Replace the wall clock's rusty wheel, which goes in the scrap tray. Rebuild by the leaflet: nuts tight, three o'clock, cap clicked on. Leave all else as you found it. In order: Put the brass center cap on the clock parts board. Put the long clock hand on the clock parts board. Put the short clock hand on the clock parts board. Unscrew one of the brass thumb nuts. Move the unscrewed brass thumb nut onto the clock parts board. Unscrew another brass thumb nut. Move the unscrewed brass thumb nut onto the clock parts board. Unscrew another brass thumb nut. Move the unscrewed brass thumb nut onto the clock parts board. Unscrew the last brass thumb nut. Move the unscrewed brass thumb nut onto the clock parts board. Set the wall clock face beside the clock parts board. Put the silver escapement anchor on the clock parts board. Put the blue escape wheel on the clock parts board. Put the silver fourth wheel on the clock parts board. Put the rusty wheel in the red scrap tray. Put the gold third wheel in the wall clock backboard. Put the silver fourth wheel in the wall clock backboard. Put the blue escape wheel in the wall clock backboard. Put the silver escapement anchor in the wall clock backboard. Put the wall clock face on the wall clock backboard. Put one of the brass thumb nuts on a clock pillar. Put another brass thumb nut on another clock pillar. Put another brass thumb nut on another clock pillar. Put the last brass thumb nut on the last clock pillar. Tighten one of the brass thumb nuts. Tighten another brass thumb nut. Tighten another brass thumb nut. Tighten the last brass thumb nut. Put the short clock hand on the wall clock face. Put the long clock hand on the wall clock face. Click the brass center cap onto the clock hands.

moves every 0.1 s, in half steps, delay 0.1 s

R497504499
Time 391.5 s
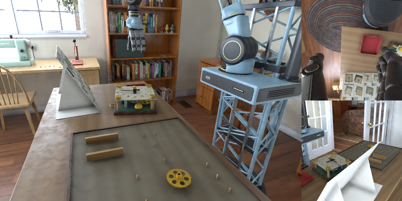C522 R474537561500600500538500408152t500408676i530590678m500590678r470590678e568417525

B495500504
B482500514
B469499524
R502500499 B466499527
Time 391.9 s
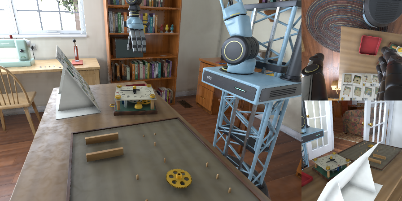C522 R477537559500600500540500408152t500408676i530590678m500590678r470590678e570417525

B475499520
R493504498
hold
hold
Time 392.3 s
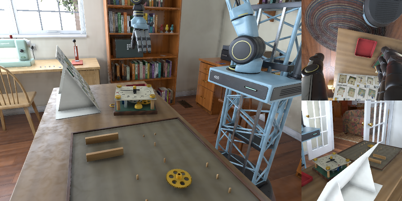C522 R481536556499600500544500410152t500408676i530590678m500590678r470590678e577417527

hold
hold
hold
E501500
E516498
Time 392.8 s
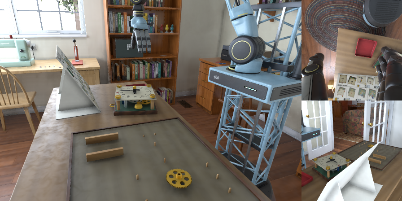C522 R482536556500600500544500410152t500408676i530590678m500590678r470590678e577417527

E543496
E572493
E586491
E576492
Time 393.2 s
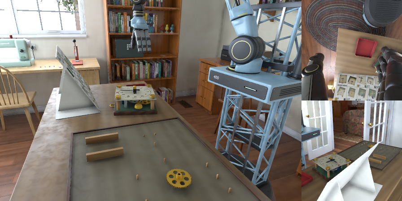C522 R482536556500600500544500410152t500408676i530590678m500590678r470590678e577417527

hold
hold
hold
hold
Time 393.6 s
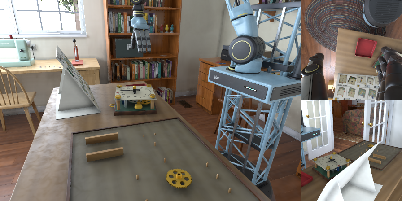C522 R482536556500600500544500410152t500408676i530590678m500590678r470590678e577417527

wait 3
Ri500501499r500501499
Ri500509496r500509496
Ri500517491r500517491
Ri500523487r500523487
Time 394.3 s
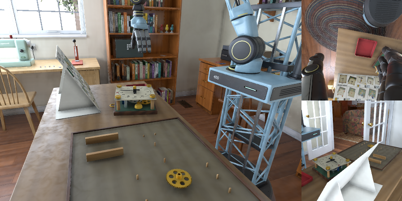C522 R482536556500600500544500410152t500408676i530595676m500590678r470595676e577417527

Ri500519488r500519488
Ri500516489r500516489
Ri500510492r500510492
Ri500507495r500507495
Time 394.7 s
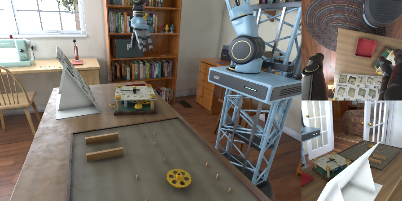C522 R482536556500600500544500410152t500407676i530618662m500590678r470618662e577417527

Ri500505496r500505496
R498498496500502500500t500503500i500504497m500498500r500504497
R499482490500506500500t500506500m500494500
R498472472500516500500t500509500m500491500
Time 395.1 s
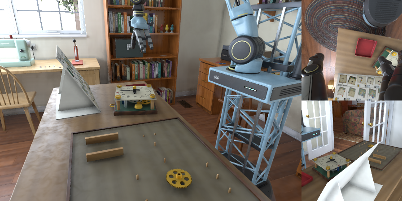C522 R482536556500600500544500410152t500409676i530624657m500589678r470624657e577416526

R497476440500538500500t500510500m500490500
R497490410500558498500t500510499m500490499
R498500394500566498500t500509499m500490499
R500502392500568500500t500507500m500489500
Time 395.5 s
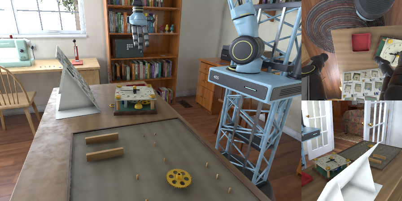C522 R482531543500600500515500401131t500421676i530625657m500576678r470625657e579414520

R500502392500570500500t500506500m500489500
R498502392498570500500t500506500m500489500
R498502394498568500500t500507500m500489500
R500504396498566500500t500508500m500489500
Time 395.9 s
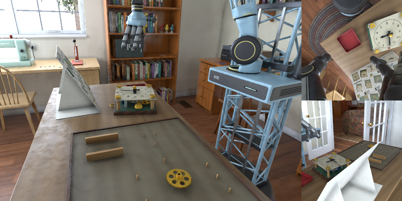C522 R482532521499600501467500406111t500428676i530625657m500563678r470625657e581412510

R500502396498566498500t500508500m500488500
R498504396498566498500t500509500m500488499
R498510398500566500500t500509500m500488494
R500518398500566500500t500509500m500488489
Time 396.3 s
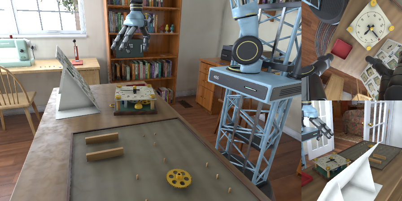C522 R483532500500600500428500431088t500437676i530625657m500549677r470625657e581411503

R500532400498564500500t500509500m500489485
R497552406498560500500t500509500m500490488e499500484
R499572418498554500500t500509498m500490492e487504489
R500590432500544500500t500510494m500490497e476508491
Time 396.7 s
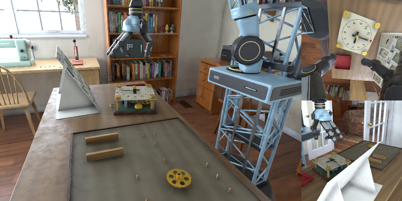C522 R483539481500600501405500468064t500446676i530625657m500534662r470625657e577412498

R499598452500530500500t500511489m500494499
R498600470498516500500t500511485m500495500
R499588488498508502500t500511486m500496500
R498566496t500510491
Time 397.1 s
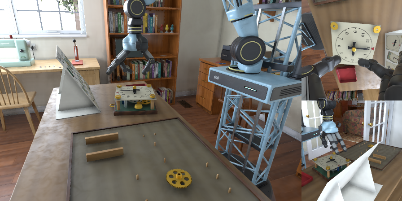C522 R483560472501600500401501488039t500463662i530625657m500525660r470625657e562417497

R498540498t500508496
R498518500t500506500
Rt500505501
Rt500502501
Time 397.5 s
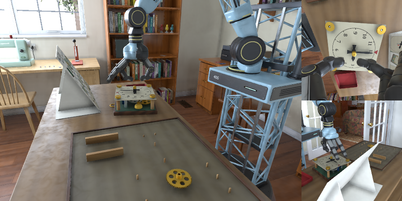C522 R483565472500600500401500488029t500470657i530625657m500523660r470625657e560419497

Rt500505499i500497503m500494498r500497503
Rt500501500i500500501m500499500r500500501
hold
Rt500502500
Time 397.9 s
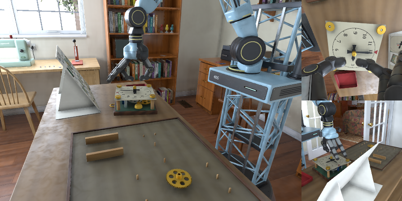C522 R483565472500600500401500488023t500473658i530624657m500520659r470624657e560419497

Rt500502500
Ri500501499r500501499
Rm500501500
R496506498
hold
R496506498
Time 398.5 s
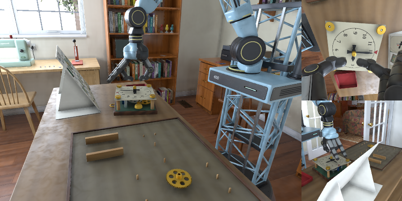C522 R483565472500600500401500488024t500475658i530623658m500522660r470623658e560419497

hold
hold
R492514496
R488524493
R486532491500500498500
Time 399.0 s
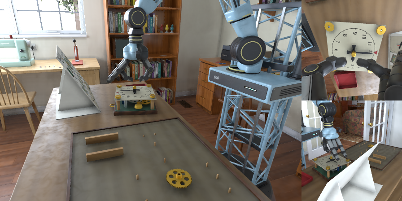C522 R483566472500600500401500488024t500475658i530623658m500523660r470623658e559419497

R490530493
R494530496
R498526500
R498518500
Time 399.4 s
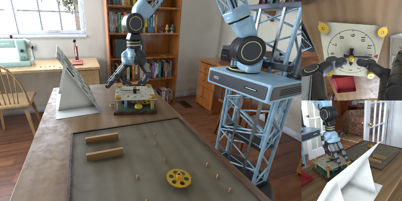C522 R481571470501600500401501488024t500475658i530623658m500523660r470623658e553422496

hold
hold
Rt500502500m500499500
Rt500505500m500495500
hold
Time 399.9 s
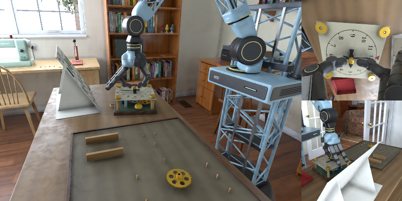C522 R481573471500600500401500488023t500476658i530623658m500522660r470623658e552423496

Rt500504500m500495500
Rt500503500m500495500
Rt500503500m500495500
Rt500503500m500495500
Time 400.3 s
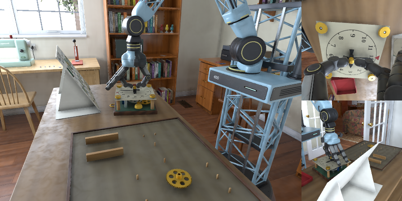C522 R481573471500600500401500488012t500480658i530623658m500516660r470623658e552423496

Rt500499500m500499500
Rt500505496i500499500m500491494r500499500
Rt500511493i500496503m500481488r500496503
Rt500516490i500493506m500475483r500493506
Ri500493505r500493505
